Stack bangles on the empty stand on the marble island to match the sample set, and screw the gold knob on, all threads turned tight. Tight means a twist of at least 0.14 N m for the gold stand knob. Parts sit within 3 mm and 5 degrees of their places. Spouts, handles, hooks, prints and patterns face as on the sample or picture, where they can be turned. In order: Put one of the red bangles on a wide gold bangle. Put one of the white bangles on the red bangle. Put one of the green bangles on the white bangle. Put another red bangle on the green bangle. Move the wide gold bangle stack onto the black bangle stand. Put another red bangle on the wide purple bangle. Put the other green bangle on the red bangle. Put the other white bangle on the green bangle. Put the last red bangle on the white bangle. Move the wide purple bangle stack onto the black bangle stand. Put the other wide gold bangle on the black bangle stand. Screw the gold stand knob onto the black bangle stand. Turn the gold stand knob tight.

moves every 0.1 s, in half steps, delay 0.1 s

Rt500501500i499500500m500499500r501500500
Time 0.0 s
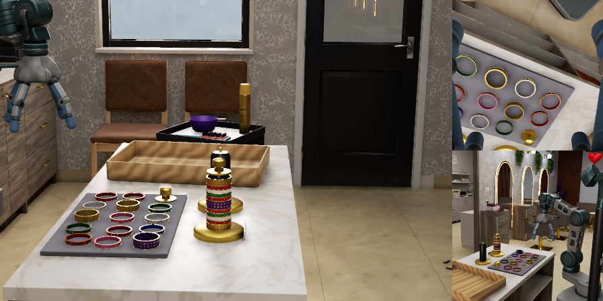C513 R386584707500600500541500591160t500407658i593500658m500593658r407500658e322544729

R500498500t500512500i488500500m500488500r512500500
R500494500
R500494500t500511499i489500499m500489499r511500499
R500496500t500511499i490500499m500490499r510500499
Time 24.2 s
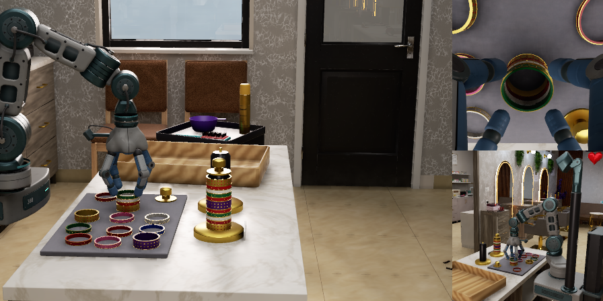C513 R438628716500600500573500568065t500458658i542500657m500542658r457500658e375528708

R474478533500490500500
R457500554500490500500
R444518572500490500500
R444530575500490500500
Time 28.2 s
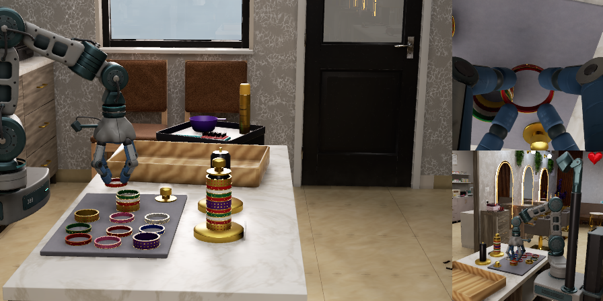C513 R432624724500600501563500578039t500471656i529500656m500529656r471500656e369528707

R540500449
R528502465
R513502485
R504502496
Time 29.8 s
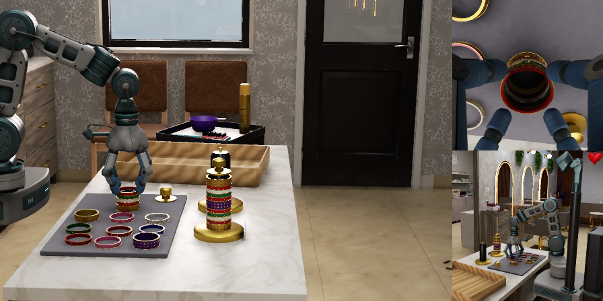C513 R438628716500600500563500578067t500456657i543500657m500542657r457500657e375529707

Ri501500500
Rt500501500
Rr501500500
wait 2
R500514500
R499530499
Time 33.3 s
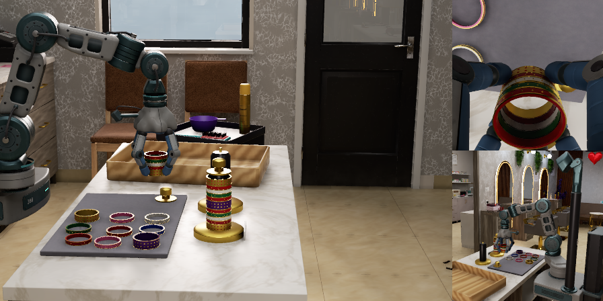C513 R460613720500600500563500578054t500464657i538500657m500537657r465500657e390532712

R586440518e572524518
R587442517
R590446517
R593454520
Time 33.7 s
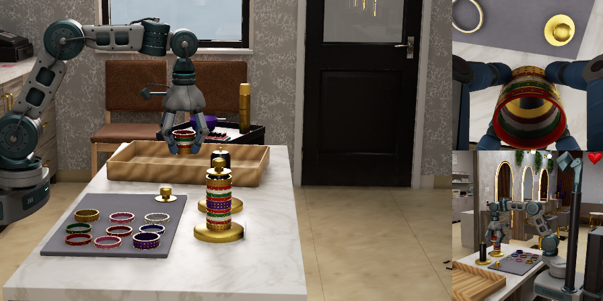C513 R478601723499600500563500578054t500464657i538500657m500537657r465500657e407537717

R591464518
R576480514
R560498512
R538514505
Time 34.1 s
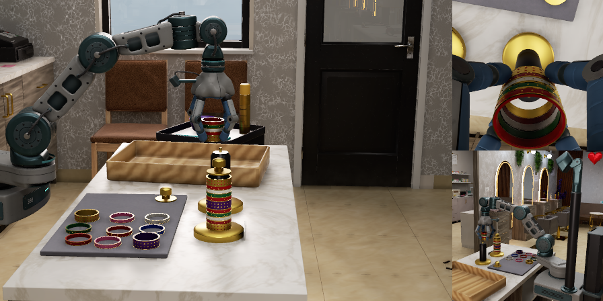C513 R495596727499600500562500578054t500464657i538500657m500537657r465500657e424546724

R518522502
R506514500
R501504501
R501500501
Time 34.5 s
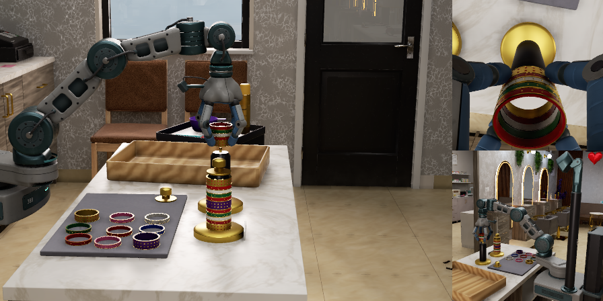C513 R497599727500600500563500578054t500464657i538500657m500537657r465500657e426548724

hold
hold
R499518499
R499540499
R499556499
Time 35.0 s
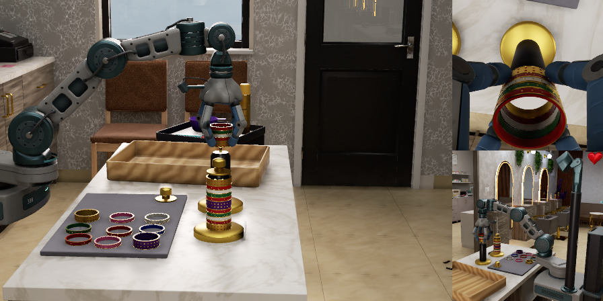C513 R497601727500600500562500578054t500464657i538500657m500537657r465500657e426548724

R499562499
R500568500
R500568500
R500566500
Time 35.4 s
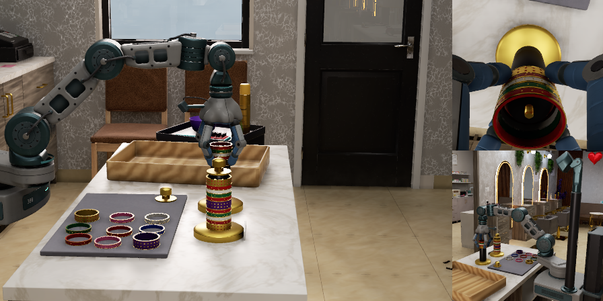C513 R497614727500600500562500578054t500464657i538500657m500537657r465500657e425549722

R499562499
R499550499
R500536500t500506498i490500497m500491497r509500497
R500518500t500502499i497500499m500497499r503500499
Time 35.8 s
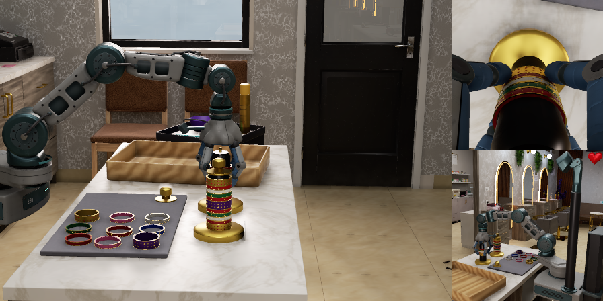C513 R497628727500600500563500578054t500464657i538500657m500537657r465500657e426551721

R500506500t500499500i501500500m500501500r499500500
Rt500497500i503500500m500503500r497500500
Rt500495500i505500500m500505500r495500500
Rt500493500i507500500m500507500r492500500
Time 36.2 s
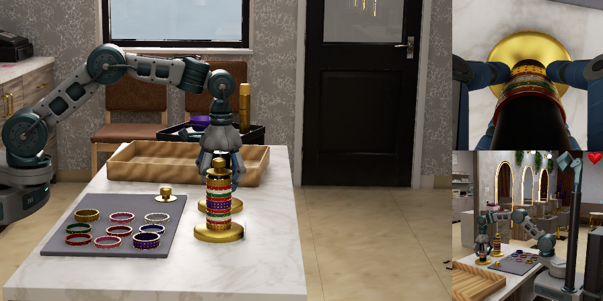C513 R497630727500600500563500578059t500462657i540500657m500540657r462500658e426551721

Ri504500500m500504500r494500500
Ri501500500r497500500
hold
hold
R500482500500502500500
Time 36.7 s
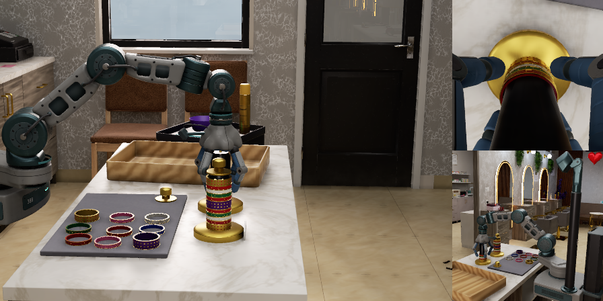C513 R497630727500600500563500578070t500456657i544500657m500545657r456500658e426551721

R500462500500504500500
R500432500500504500500
R500410500500504500500r501500500
R500400500t500503500i495500499m500495500r506500499
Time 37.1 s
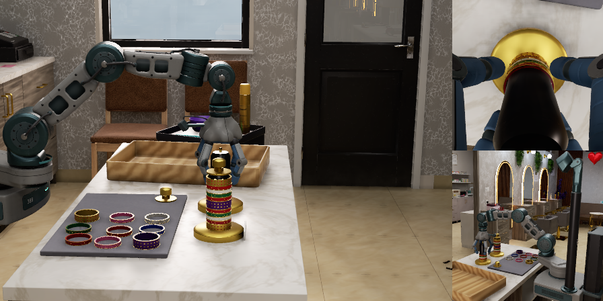C513 R497622727500600500564500577070t500455657i544500657m500545657r456500658e425549722

R500404500500504500500t500502500i498500500m500498500r502500500
R497422497t500503499i495500499m500496499r505500499e502484520
R492442491499504501500t500501500i500500501m500500501r499500500e496472537
R474466478e481464529
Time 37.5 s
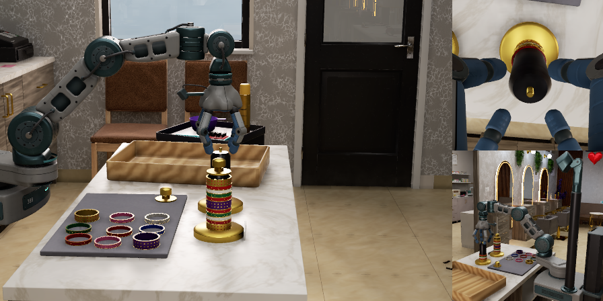C513 R497601726501600500566500575064t500458657i541500657m500541657r460500657e425544726

R456488462500504500500m500501501e458460502
R440510439500504500500i501500500e438458475
R430524429500504500500
R427532428500504500500
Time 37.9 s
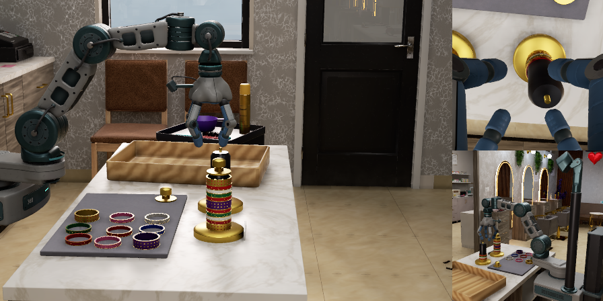C513 R487599717500600500568500573065t500458657i542500658m500542658r459500657e413536723

R426538430
R427542428500504503500
R430546429
R430546431500504500500
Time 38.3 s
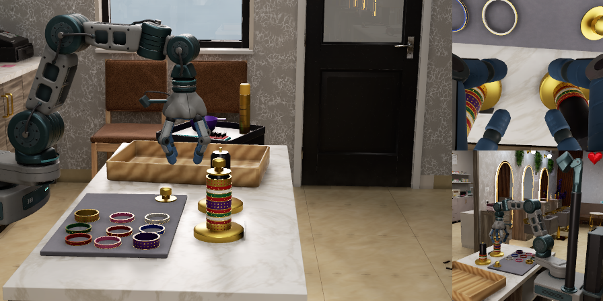C513 R471608702500600500570500571065t500458657i542500658m500542658r458500657e401531716

R430546431500504500500
R430548431
R431550433499504501500
R431550433
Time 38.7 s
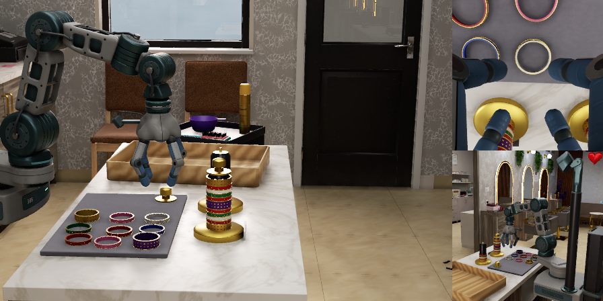C513 R457618687500600500572500570065t500458657i542500658m500542658r458500657e392530710

R433550434500504500500
R440548439500504500500
R446542446500504500500
R460530461
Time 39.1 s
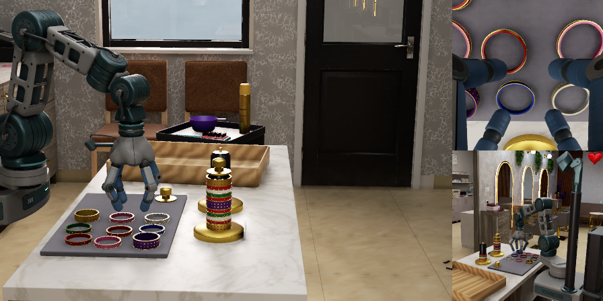C513 R445628675500600500573499568065t500458657i542500658m500542658r458500657e388530706

R474520475
R488510490499500501500
hold
R500500500
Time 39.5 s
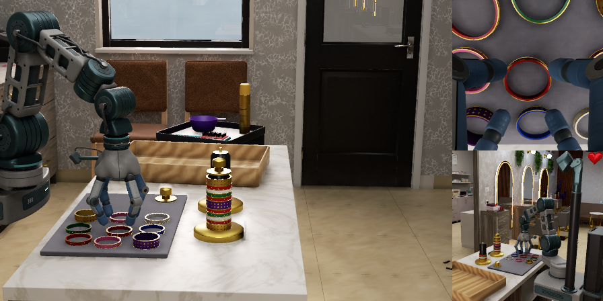C513 R438632669500600500574500567065t500458657i542500658m500542658r458500657e386530702

hold
R501502499
R500514500
R501528501
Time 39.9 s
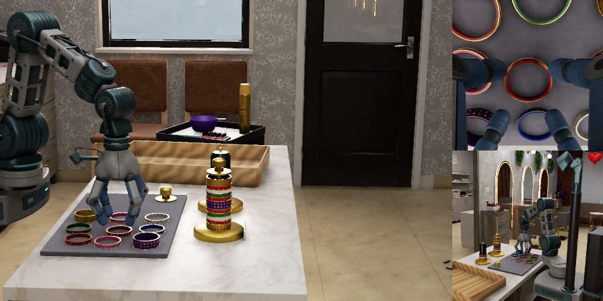C513 R438633669500600500574500567065t500458657i542500658m500542658r458500657e387530702

R501532501
R500526500
R500514500
hold
